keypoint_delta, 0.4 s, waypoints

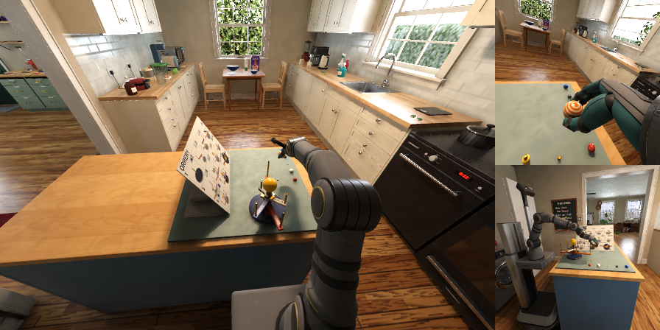R 165 459 640, -34 87 37, 61 -10 79, 28, tips 13 18 104, 20 59 106, 5 59 105. Base. Head -5 39. Camera 1479, 0 63 77, 100 0 0

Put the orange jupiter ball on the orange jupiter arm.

R457466438503500499480503479t501513497i499493499m500494498 B500500500 E500500
